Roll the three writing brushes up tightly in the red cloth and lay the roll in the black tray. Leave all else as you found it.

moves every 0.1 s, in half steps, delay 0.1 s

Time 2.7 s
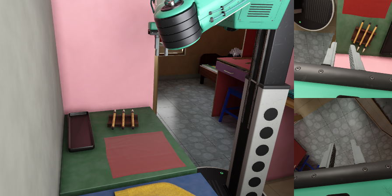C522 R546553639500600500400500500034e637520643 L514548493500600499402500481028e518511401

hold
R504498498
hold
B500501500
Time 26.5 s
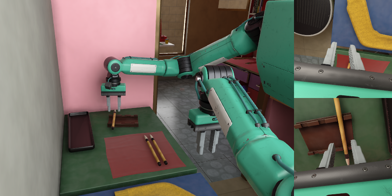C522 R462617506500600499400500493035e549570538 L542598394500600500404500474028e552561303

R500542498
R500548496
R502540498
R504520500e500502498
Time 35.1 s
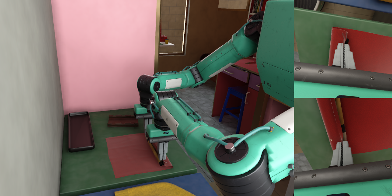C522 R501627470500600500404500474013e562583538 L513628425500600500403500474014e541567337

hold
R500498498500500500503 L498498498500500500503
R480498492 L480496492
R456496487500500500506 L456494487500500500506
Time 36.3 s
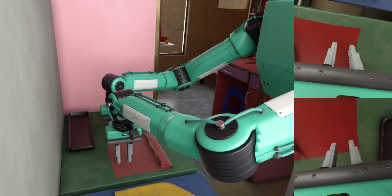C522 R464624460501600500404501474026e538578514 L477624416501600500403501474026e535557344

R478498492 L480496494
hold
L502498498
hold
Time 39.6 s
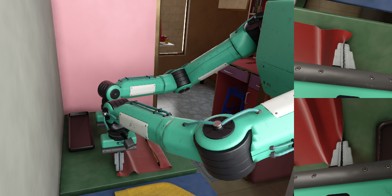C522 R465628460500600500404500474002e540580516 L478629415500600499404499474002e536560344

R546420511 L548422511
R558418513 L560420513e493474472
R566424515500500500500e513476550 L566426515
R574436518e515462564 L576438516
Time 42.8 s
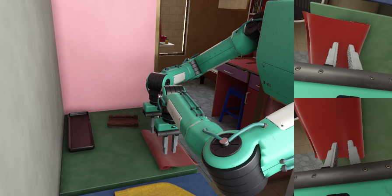C522 R511623469500600500404500474022e561574546 L521624432500600499404500474022e541567341

hold
hold
hold
hold
hold
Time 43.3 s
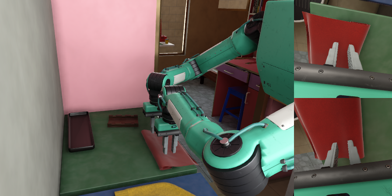C522 R511623468500600500404500474022e561574546 L521624431500600499404500474022e541567341

hold
hold
hold
hold
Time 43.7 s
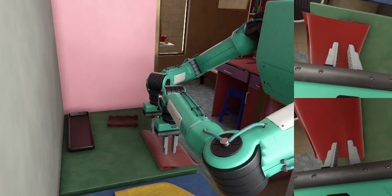C522 R511623468500600500404500474022e561574546 L521624431500600499404500474022e541567341

hold
hold
hold
hold
R500508498 L498508500502500500500
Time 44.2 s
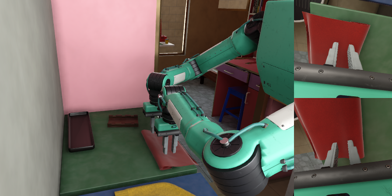C522 R511623468500600500404500474022e561574546 L521624431500600499404500474022e541567341

R500520498 L496518500e502502500
R500522498 L498522498
R496518498 L496518498
R478510492 L478510492
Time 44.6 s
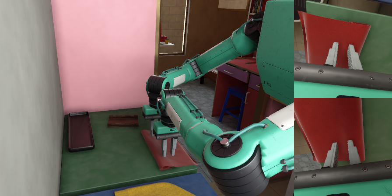C522 R510628468500600500404500474022e562575545 L520628432500600500404500474022e541568341

R456502485 L454502487
R442500481 L440502483
R436500481e455502461 L436500481
R436500483 L436500481
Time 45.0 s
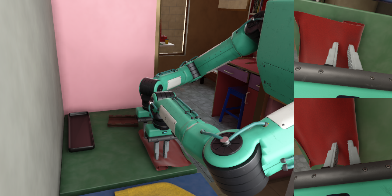C522 R500628465500600500404500474022e554577538 L510629429500600500404500474021e540566341

R438500483502500500500 L436502481
R440500483 L438500483
R446498485 L446498485
R474484493 L472484491
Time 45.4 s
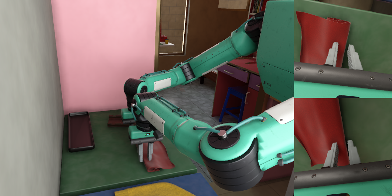C522 R486628462501600500404501474022e547577529 L496629425501600500404501474022e538563343

R504468500 L504470500e492482494
R530472505 L532472505
R548486511 L548488509
R558500513 L558500513
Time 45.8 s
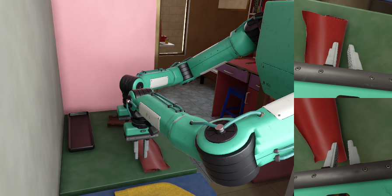C522 R488624462500600500404500474022e549576533 L497625425500600500404500473022e538562341

R558506513e531496533 L558506515
R538518509 L538518509
R512526502 L512526502
R480520492 L480518492
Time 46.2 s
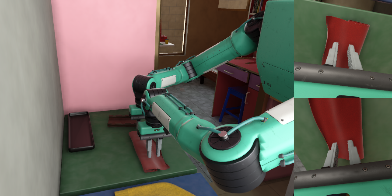C522 R497627465500600500404500474022e554576538 L507628428500600500404500473022e540565341

R454504485 L454506485
R442502483 L440502483
R436500481 L436500481
R436500481 L434500481
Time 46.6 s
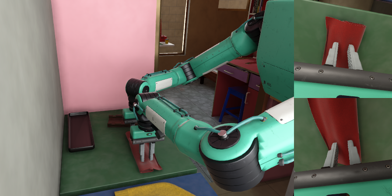C522 R487628462500600500404500474022e547577530 L497629425500600500404500474022e538563343

R436500481 L436502481
R440500483 L438502483
R446500485 L446498485
R470488491 L476476488e490478500
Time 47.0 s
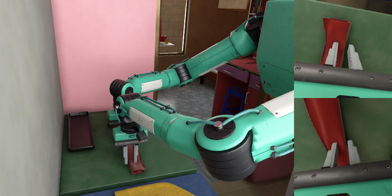C522 R473628458501600500404501474022e540576520 L483629422501600500404501474022e536560347

R496474496500500502508 L512452490500500502506
R516464486e492488502 L554444477
R525466471500500502513 L583452462502500502505
R531480457 L595464454
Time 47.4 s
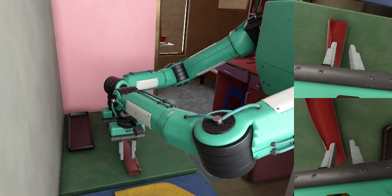C522 R472623456500600500404500474040e538574520 L488620418499600500404499474032e537557335

R535494449500500500510 L597468454500500498505
R535500451 L597468456
R531500457500500498505 L593468458
R525500465 L577474464
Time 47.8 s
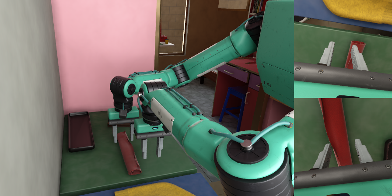C522 R479622446500600500403500474058e538577516 L509613408499600501404499474037e542558319

R517498474 L559482473
R510498488 L534490485
R504498496 L512496496500500500503
hold
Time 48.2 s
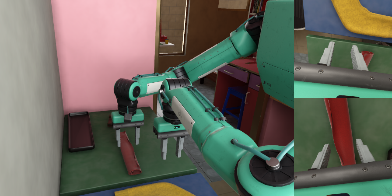C522 R483622441500600500404500474058e538578514 L519609404499600501404499474037e545558314

hold
hold
hold
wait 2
L500498502
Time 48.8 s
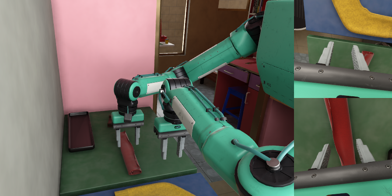C522 R482622441500600500404500474058e538578514 L519609404499600501404499474040e545558314

hold
hold
hold
R500518498500500502493
R496538498
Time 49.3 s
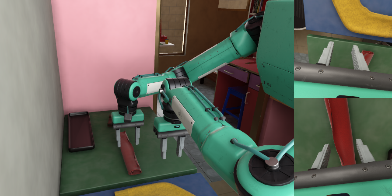C522 R482622441500600500404500474058e539579514 L519609404499600501404499474040e545558314

R498540498
R500532500
R502518500
hold
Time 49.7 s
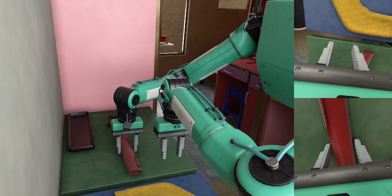C522 R482631441500600500404500474051e540581513 L519609404499600501404499474040e545558314

hold
R502498500500500500494
hold
R502498500500500500494
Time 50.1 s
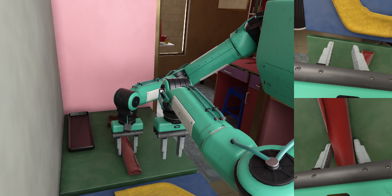C522 R482631441500600500404500474045e540581513 L519609404499600501404499474040e545558314

hold
R502498500500500500494
hold
R502498500500500500495
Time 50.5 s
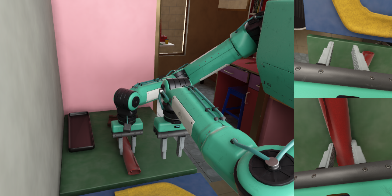C522 R482631441500600500404500474033e540581513 L519609404499600501404499474040e545558314

hold
hold
hold
R502496498
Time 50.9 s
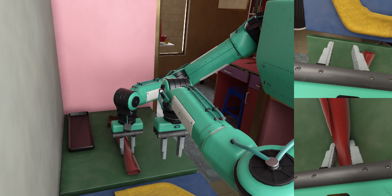C522 R482631441500600500404500474028e540581513 L519609404499600501404499474040e545558314

R502490498e492492500
R502482500
R500484500
hold
